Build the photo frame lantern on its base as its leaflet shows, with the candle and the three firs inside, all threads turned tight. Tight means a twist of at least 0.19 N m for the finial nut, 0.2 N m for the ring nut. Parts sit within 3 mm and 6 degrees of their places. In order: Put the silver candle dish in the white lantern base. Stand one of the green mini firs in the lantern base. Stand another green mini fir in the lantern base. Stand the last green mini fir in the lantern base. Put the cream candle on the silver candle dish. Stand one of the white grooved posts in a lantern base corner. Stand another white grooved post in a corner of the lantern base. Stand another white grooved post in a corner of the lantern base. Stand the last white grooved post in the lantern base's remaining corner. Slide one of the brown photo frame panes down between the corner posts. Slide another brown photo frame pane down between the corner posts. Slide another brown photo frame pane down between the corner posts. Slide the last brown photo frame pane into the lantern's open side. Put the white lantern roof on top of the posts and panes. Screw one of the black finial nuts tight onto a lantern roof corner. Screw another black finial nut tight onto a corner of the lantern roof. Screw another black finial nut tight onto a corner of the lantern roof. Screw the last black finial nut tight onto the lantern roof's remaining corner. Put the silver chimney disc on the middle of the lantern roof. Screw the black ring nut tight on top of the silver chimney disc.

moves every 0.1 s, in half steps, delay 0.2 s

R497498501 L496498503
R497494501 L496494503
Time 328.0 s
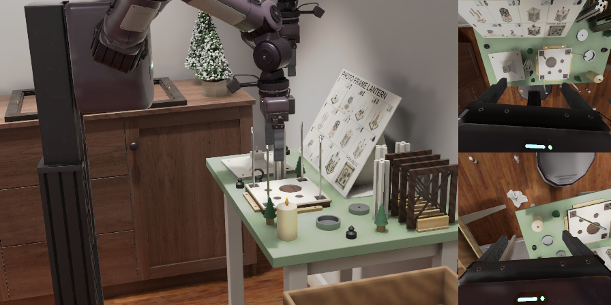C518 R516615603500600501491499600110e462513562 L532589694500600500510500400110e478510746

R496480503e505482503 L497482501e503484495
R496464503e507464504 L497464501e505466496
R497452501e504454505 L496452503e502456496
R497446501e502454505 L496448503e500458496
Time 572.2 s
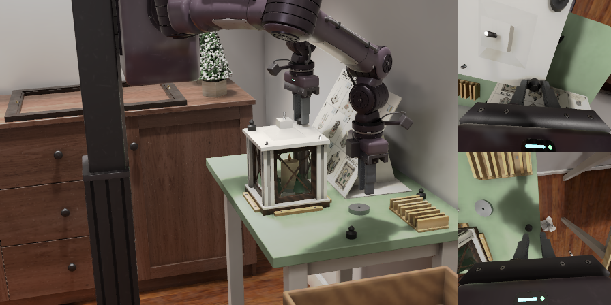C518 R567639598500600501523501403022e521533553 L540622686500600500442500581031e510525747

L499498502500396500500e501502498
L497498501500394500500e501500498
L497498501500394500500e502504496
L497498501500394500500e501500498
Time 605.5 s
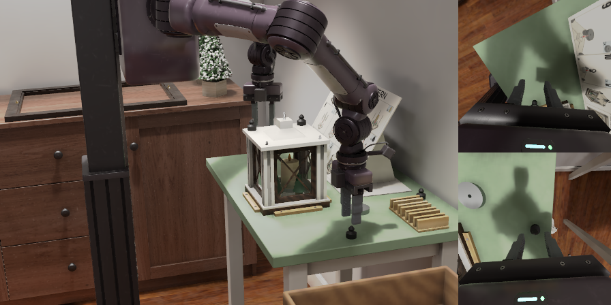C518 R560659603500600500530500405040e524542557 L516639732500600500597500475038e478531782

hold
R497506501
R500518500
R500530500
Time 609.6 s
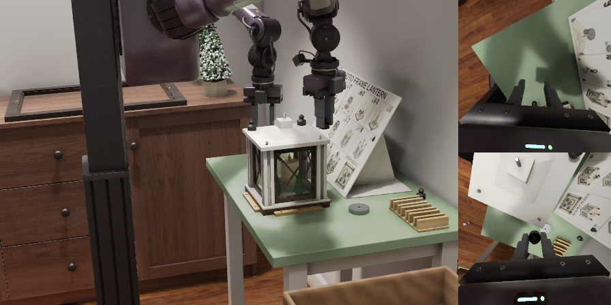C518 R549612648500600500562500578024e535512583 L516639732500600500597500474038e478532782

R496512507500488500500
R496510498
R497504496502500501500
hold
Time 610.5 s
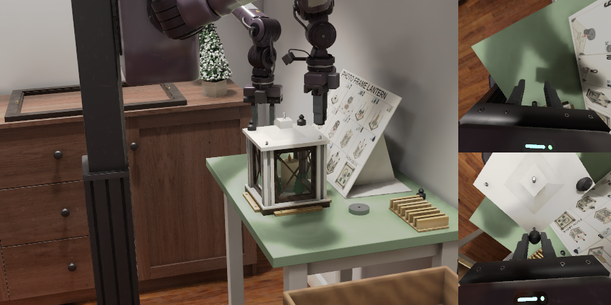C518 R548613652499600500545500589024e536512586 L516639732500600500597500474038e478532782

R499512497
R499514497
R498516499
R498518499
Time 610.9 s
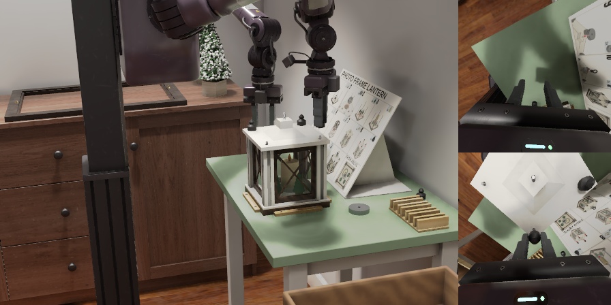C518 R548616652499600500545500589024e536513586 L516639732500600500597500474038e478532782

R498516499
R496516498
R497516496
R497514496
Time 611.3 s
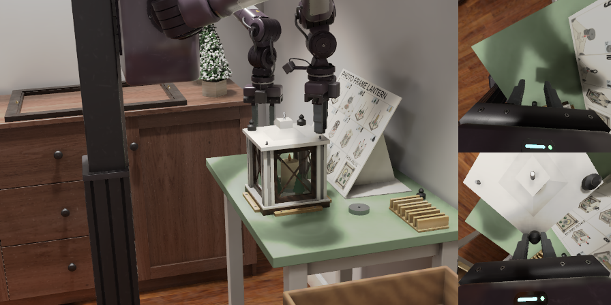C518 R548620652499600500545500589024e537515587 L516639732500600500597500474038e478532782

R498510499
hold
hold
hold
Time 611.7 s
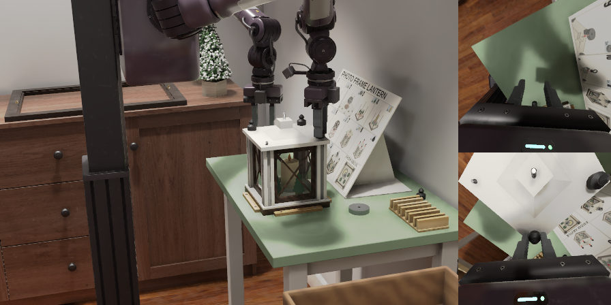C518 R548622652499600500545500589024e538517588 L516639732500600500597500474038e478531782

R498502499501516498500
R498502499501536498500
R498502499500564500500
R498502499502590501500
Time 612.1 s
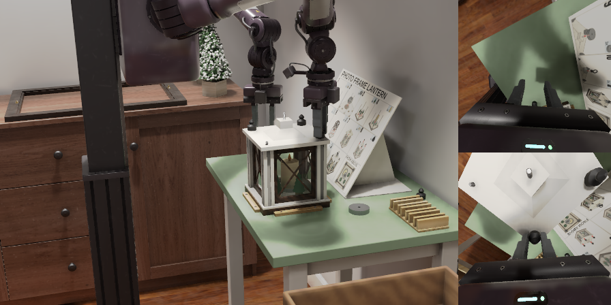C518 R548622652500600500556500583024e538517587 L516639732500600500597500474038e478532782

R498502499503602499500
R500502500501604498500e504522497
R500502500501604498500
R500502500501604498500
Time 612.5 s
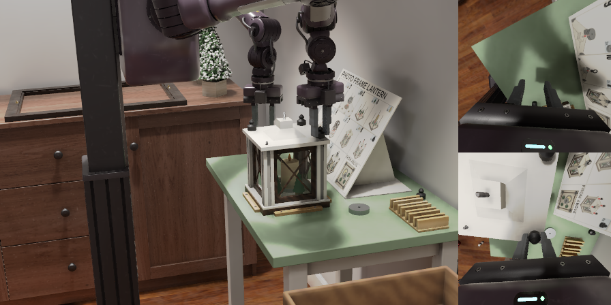C518 R548622652499600500597501525024e538522585 L516639732500600500597500474038e478531782

R500502500501604498500
R500502500501604498500e501504498
R500502500501604498500e501492507
R500502500501604498500
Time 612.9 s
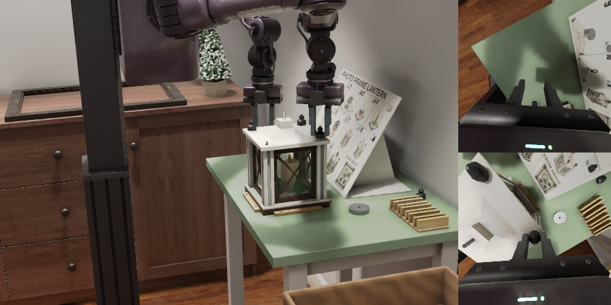C518 R548622652499600500586500449024e539525584 L516639732500600500597500474038e478532782

R500502500501604498500e501502503
R500502500501604498500e501494507
R500502500501604498500
R500502500501604498500e502500505
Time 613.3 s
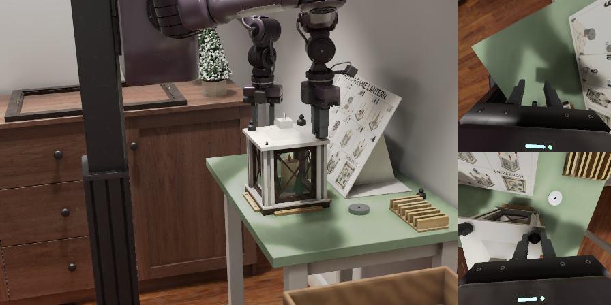C518 R548622652500600500524500403024e539524584 L516639732500600500597500474038e478532782

R500502500500604500500e502496505
R500502500500604500500
R500502500501604498500e501500503
R500502500501604498500e501496503
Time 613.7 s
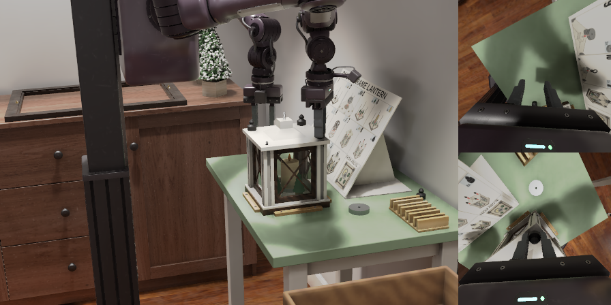C518 R548622652500600500448500414023e539525585 L516639732500600500597500474038e478532782

R500502500501604498500e502504501
R500502500501604498500e501496503
R500500500501604498500
R498500499501604498500e501508498
